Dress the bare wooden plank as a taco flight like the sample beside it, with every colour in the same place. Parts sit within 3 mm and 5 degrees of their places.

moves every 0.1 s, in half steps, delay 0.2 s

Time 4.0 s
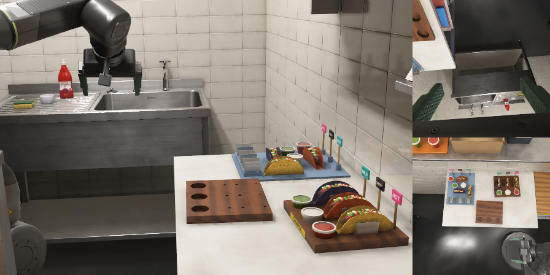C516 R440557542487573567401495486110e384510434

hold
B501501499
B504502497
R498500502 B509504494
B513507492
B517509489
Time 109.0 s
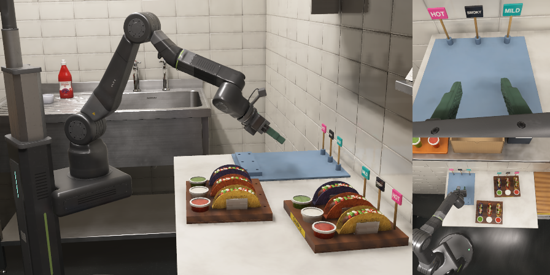C516 R564618649578562511514500401055e449528675

R583498563500506496500
R579498561500506496500
R573498558500506498500
R562496549500504498500
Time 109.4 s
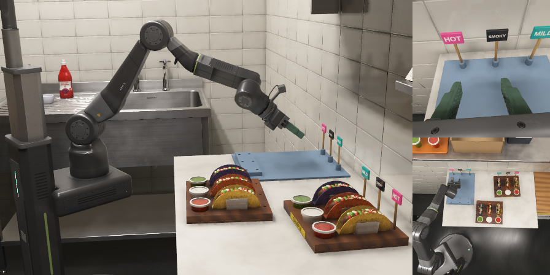C516 R583618663579561507509500400055e460536684

R549496538
R532496527500502498500
R519496518
R507498509
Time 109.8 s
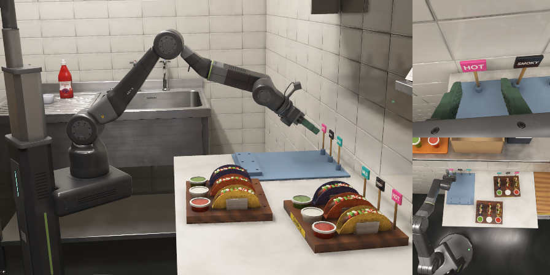C516 R596618673579561506507500400055e467543689

hold
hold
hold
hold
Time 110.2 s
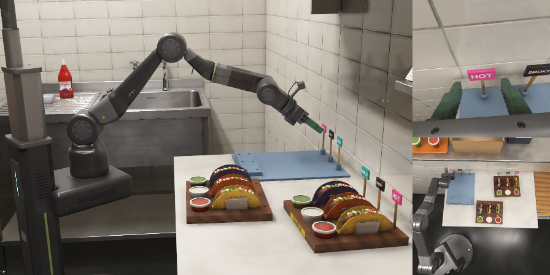C516 R598618675579560505506500400055e468544689

hold
R496496500
hold
R496496500
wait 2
R508500501
R520504500
R528508500
R528508502
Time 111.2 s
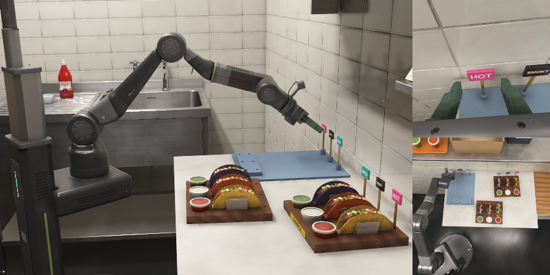C516 R599618675580560505506500400055e470546689

R520504502
R512502501
hold
hold
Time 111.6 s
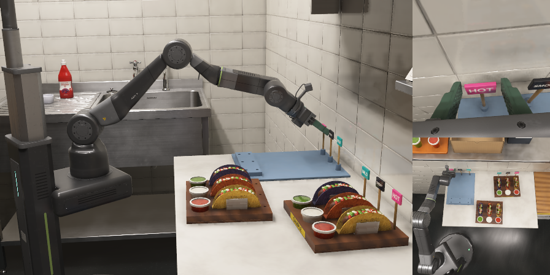C516 R605620675579560505506500400055e473551689

R498496500498500500475
hold
hold
hold
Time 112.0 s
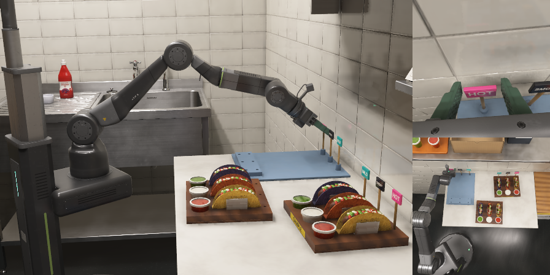C516 R606620675579561505506499400055e474551690

hold
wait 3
R496486502
R496474502
R498462500
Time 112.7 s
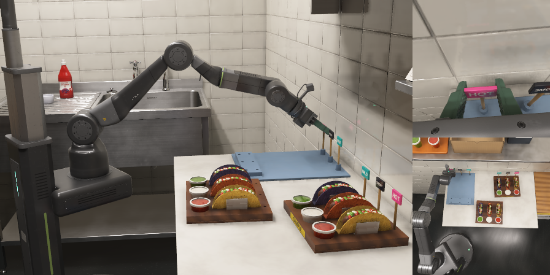C516 R606620675579561505506499400039e473551690

R496458496
R482462474
R466472447
R454484424
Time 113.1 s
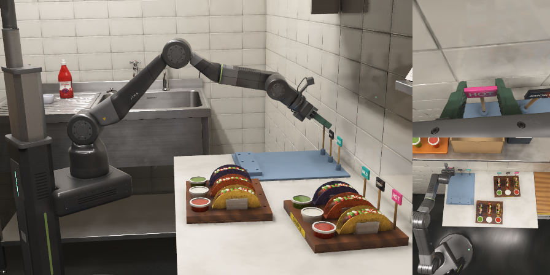C516 R605613674579561505506499400039e471547688

R448492409500502500500
R444498403
R442500403
R444500405
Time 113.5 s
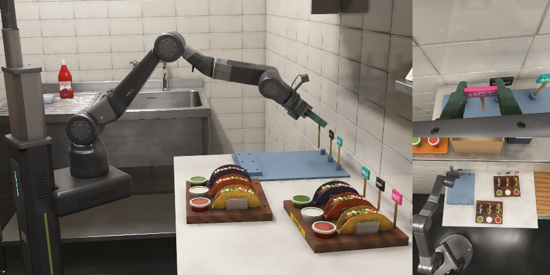C516 R595610657580560504505499400039e464541679

R444500405
R444500403
R444500403
R444500405
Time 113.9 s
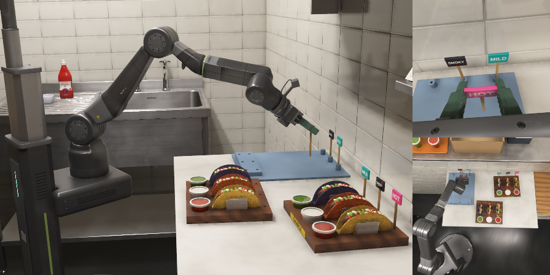C516 R583611635580560504505499400039e458537668

R442500405500502500500
R442500405
R444500403
R446500403
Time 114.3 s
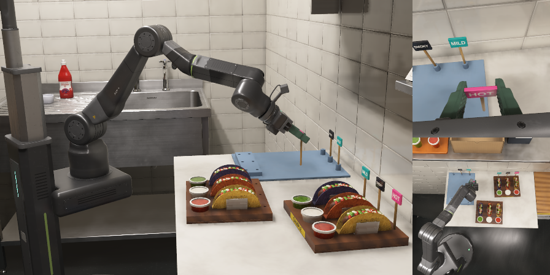C516 R571611614580560503505500400039e452536658

R444502405
R444500405
R444500405498502500500
R446502403
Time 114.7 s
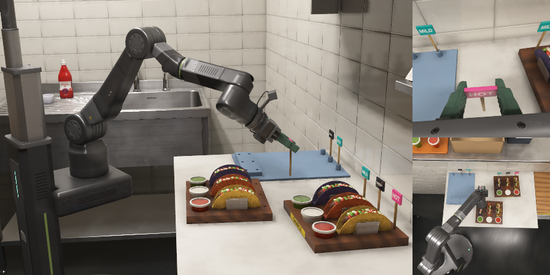C516 R559612592580560503505500400039e448538647

R446502405
R448502407
R449504413
R456506428
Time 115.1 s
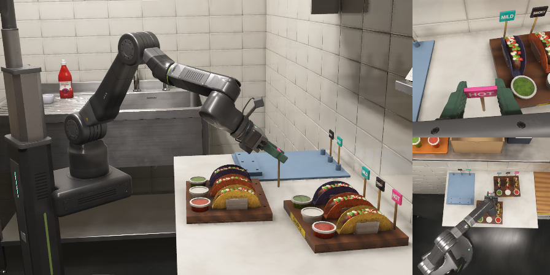C516 R547612571580560502504499400039e444542635

R467508443
R479510464
R487514483
R497506494
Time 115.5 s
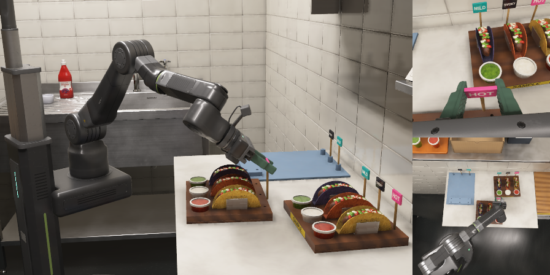C516 R539614555580560502504499400039e442547627

hold
hold
hold
hold
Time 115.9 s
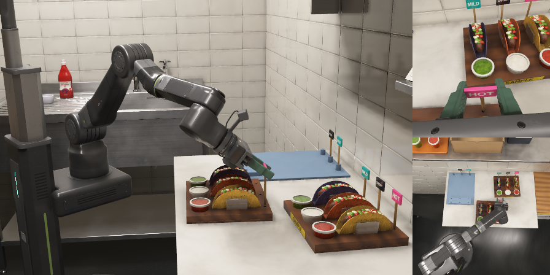C516 R538616554580560502504499400039e442548626

hold
R499500506
hold
hold
R500498502
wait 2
R500500502
R502504500
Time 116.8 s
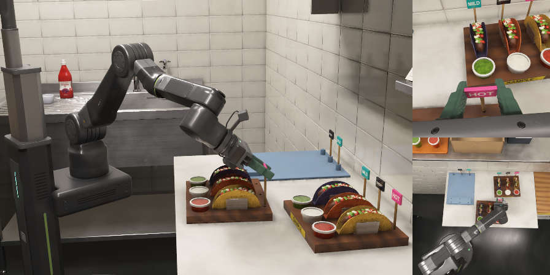C516 R538616554580560502504499400039e442547627

R502508500500500502500
R500510502
R500510504500500502500
R502512502
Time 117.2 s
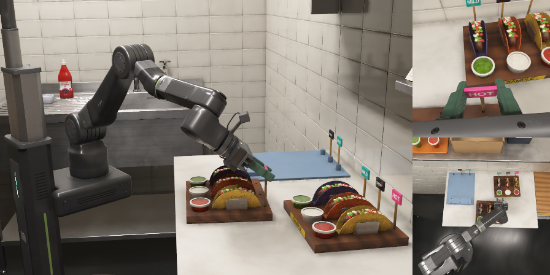C516 R538617554579561502504499400039e442548626

R504510502500500502500
R502508502
R502508502498500502500
R500508502
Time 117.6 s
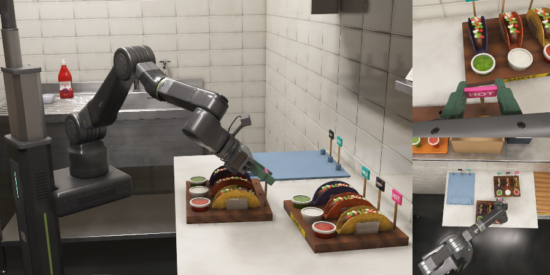C516 R539620554578562502504499400039e443550626

R500504502
hold
hold
R500500502500500502510
R500500502500500502503
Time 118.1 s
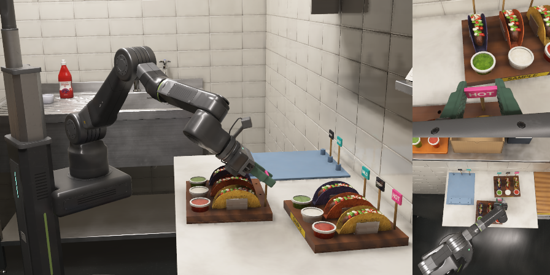C516 R539621554578563502504499400039e444550626

R500500502500500500515
hold
hold
hold
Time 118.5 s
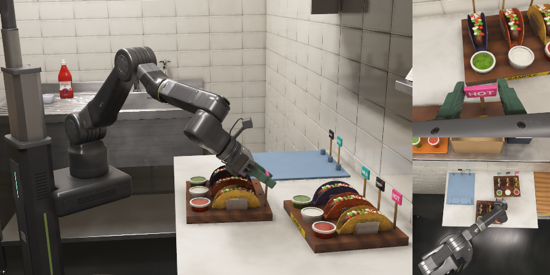C516 R539621554578563502504499400042e444550626

hold
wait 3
R500484498
R502468498
R515454513
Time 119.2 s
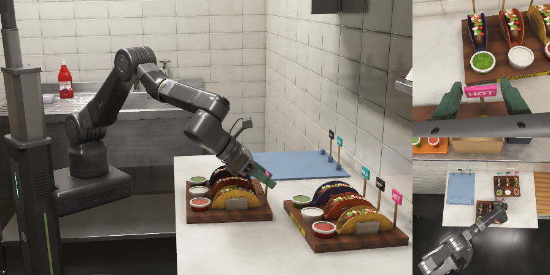C516 R539620554578563502504499400054e444550626

R531452537
R543470566
R549494584
R552504591
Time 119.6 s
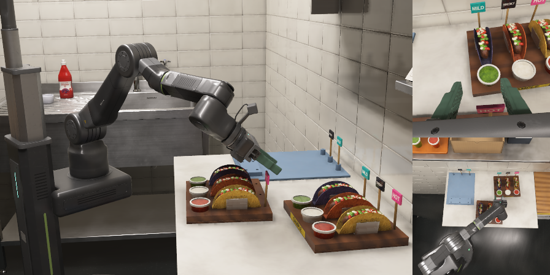C516 R545612561578563502504499400054e445546631

R550506591500498498500
R550504591
R550504593
R550504593
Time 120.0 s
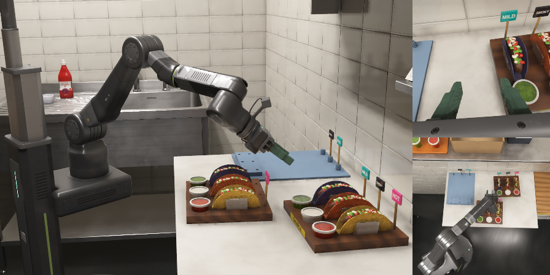C516 R557613581578562503505499400054e449542642

R550504591
R550504591
R550506593500498498500
R550504593
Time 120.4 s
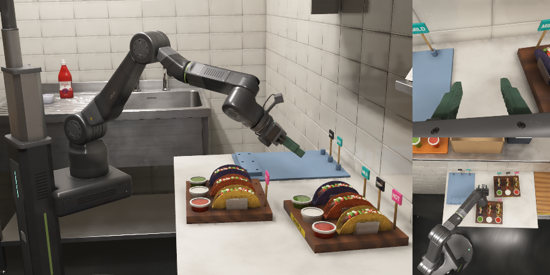C516 R568615601578562503505499400054e454540652

R548504590
R548504590
R548504590502498498500
R550504591
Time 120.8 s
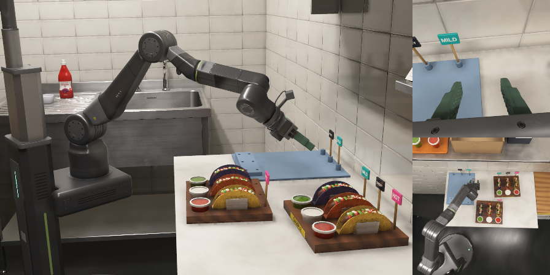C516 R580616621578562504505499400054e460541662

R549504588
R547504586
R543502580
R536500567
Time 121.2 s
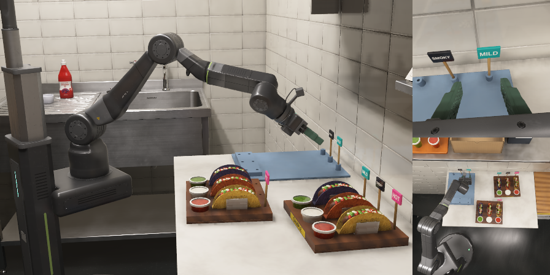C516 R591617640579561505506500400054e466544672

R528500553
R517500536
R510498523
R503498512
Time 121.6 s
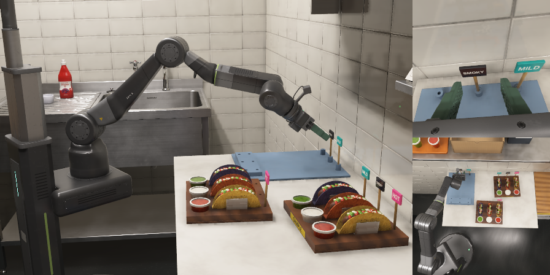C516 R598618652579561505506500400054e470547678

R500498504
hold
hold
hold
hold
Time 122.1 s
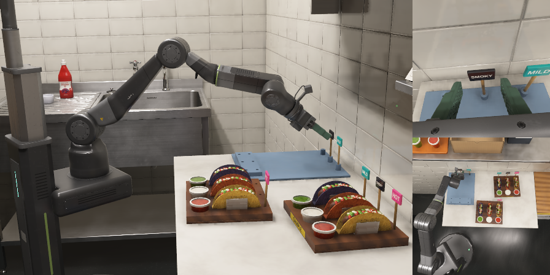C516 R599618654579561505506500400054e470548679

R496498498
R494496497
hold
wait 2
R510502501500498498500
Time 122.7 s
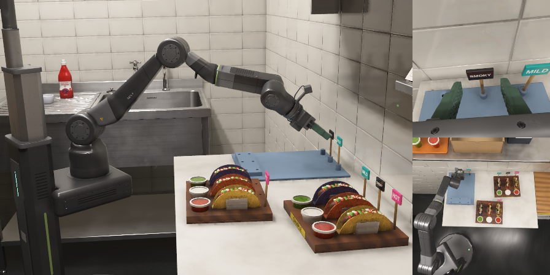C516 R599618653579561505506500400054e470547678

R522506502
R528508502
R528504504
R520504504
